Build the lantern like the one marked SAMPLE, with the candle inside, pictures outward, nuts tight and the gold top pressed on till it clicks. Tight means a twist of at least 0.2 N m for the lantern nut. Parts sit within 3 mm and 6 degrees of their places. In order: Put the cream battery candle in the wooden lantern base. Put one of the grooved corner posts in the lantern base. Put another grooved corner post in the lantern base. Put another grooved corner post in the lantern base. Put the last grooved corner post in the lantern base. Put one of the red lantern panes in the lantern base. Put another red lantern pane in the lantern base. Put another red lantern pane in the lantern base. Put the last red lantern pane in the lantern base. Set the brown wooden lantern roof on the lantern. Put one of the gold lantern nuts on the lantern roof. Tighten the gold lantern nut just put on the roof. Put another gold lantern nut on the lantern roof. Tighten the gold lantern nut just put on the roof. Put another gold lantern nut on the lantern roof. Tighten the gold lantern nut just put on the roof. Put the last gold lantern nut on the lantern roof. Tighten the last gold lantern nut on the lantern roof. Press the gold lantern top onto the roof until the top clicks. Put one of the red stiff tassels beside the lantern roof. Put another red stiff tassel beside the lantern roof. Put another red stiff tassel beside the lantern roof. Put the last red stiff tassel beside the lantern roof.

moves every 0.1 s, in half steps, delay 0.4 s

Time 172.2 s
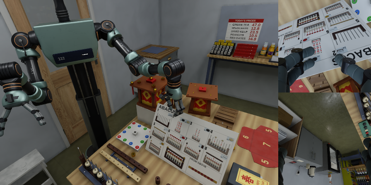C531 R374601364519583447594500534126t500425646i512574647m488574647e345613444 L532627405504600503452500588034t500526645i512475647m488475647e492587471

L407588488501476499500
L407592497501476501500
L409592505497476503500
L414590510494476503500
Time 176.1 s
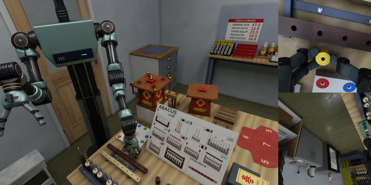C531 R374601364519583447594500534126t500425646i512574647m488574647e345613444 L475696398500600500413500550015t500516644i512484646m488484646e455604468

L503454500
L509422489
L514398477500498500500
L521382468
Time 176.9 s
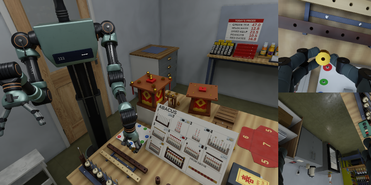C531 R374601364519582447594500534126t500425646i512574647m488574647e345613444 L478678395500600499413500549015t500516645i512484646m488484646e454605471

L523380460500498500500
L523378460
L521382462501498501500
L521392465
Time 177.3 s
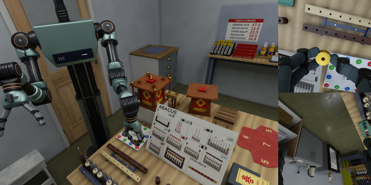C531 R374601364519583447594500534126t500425646i512574647m488574647e345613444 L483653386500600499413500548015t500516645i512484646m488484646e458599464

L517410472500498500500
L513430479
L507454487
L503476497
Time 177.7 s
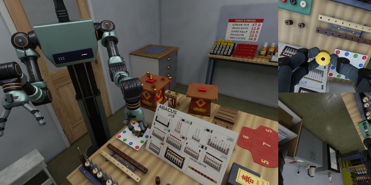C531 R374601364519582447594500534126t500425646i512574647m488574647e345613444 L488626376499600500412500547015t500516645i512484646m488484646e464583451

hold
hold
hold
hold
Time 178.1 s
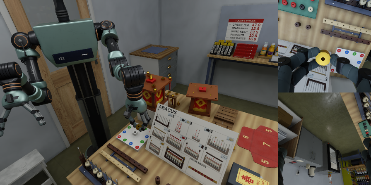C531 R374601364519582447594500534126t500425646i512574647m488574647e345613444 L490616372500600500412500547015t500516645i512484646m488484646e466576447

hold
L497500503
hold
L499498504
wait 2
B500501500
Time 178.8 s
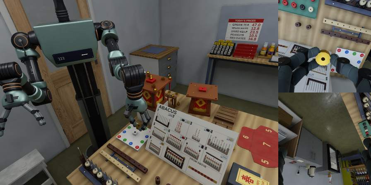C531 R374601364519583447594500534126t500425646i512574647m488574647e345613444 L490616372500600499412500547015t500516645i512484646m488484646e466576447

B499507503
B498519508
L503498506500500500500 B496533514
B495546519
B493555524
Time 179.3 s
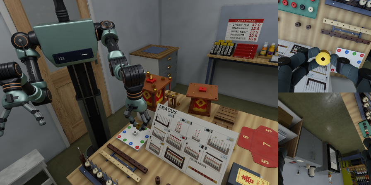C531 R375601364520583447594500535126t500425646i512574647m488574647e346613444 L491616373500600500411500546015t500516645i512484646m488484646e467576448

B492561527
B492563527
B492563527
B493559526
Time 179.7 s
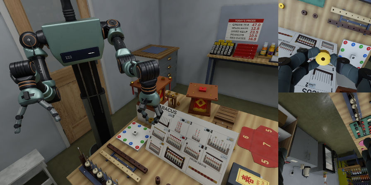C531 R398601372523583448592500540126t500425646i512574647m488574647e366613451 L513616387500600500409500542015t500516645i512484646m488484646e486576460

B493551523
B495541518
B497529513
B499515507
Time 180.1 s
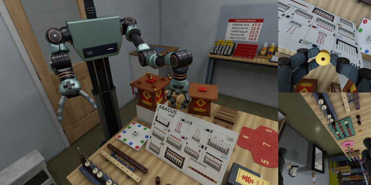C531 R433601386526583450589500547126t500425646i512574647m488574647e393613461 L547616410500600500406500534015t500516645i512484646m488484646e513576481

hold
hold
hold
hold
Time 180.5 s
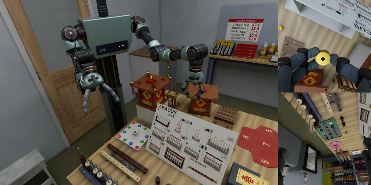C531 R451600396528582451587501550126t500425646i512574647m488574647e406613467 L564616424499600499405500531015t500516645i512484646m488484646e526576492

hold
hold
hold
hold
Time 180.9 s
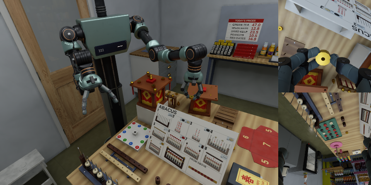C531 R448601393528583451587500550126t500425646i512574647m488574647e406613467 L560616421500600500405500531015t500516645i512484646m488484646e525575491

hold
hold
L507502513500488500500
L523510526500472500500
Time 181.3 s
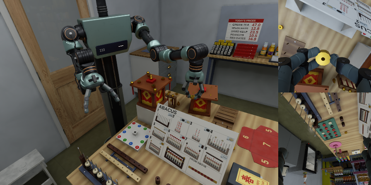C531 R450601394528583451587500550126t500425646i512574647m488574647e406613468 L562616423500600500405500531015t500516645i512484646m488484646e525576492

L544522544500448500500
L556526557499428499500
L568534571500410500500
L569532578500404500500
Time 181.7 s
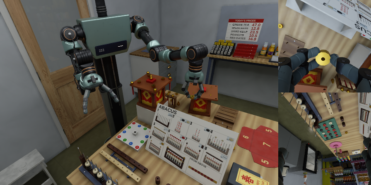C531 R449601394528583451587500550126t500425646i512574647m488574647e406613468 L564617424500600500402500522015t500516645i512484646m488484646e526577493

L572534584501400499500
L572534586501398499500
L571534585501398499500
L573536585501398499500
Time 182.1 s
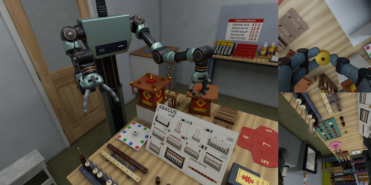C531 R449601394528583451587500550126t500425646i512574647m488574647e406613468 L575623436500600500404500472015t500516645i512484646m488484646e531582500

L573536582500400500500
L572538581500400500500
L572538578499402499500
L568536574500406497500
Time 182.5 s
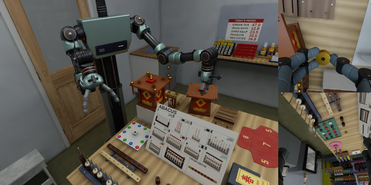C531 R449601394528583451587500550126t500425646i512574647m488574647e406613468 L591631453501600501448501414015t500516645i512484646m488484646e540588512

L558530564501420499500
L544526550500438500500
L527524533499460499500
L514520520499476499500
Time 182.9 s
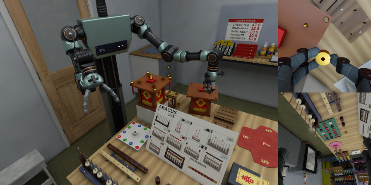C531 R449601394528583451587500550126t500425646i512574647m488574647e406613468 L606639470500600501516501401015t500516645i512484646m488484646e549588524

L504512510501488499500
hold
hold
hold
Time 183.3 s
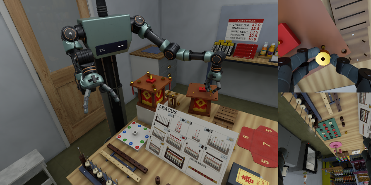C531 R449601394528583451587500550126t500425646i512574647m488574647e406613468 L615646479499600501553501416015t500516645i512484646m488484646e553586529

hold
hold
L496496501
L494494500
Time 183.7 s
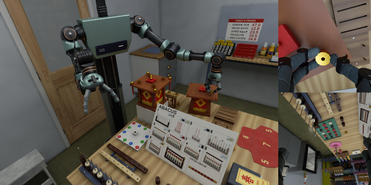C531 R449601394528583451587500550126t500425646i512574647m488574647e406613468 L616647479500600502556501417015t500516645i512484646m488484646e553585529

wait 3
L497500503
L497504503499500499500
L497508503
L499508501500500497500
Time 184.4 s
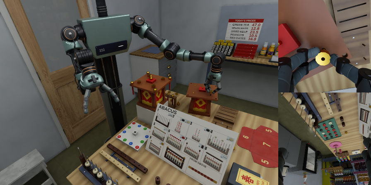C531 R449601394528583451587500550126t500425646i512574647m488574647e406613468 L615646479500600502556501417015t500516645i512484646m488484646e553586529

L497506500
L496504501
L497504503
L497506503t500492498i500509497
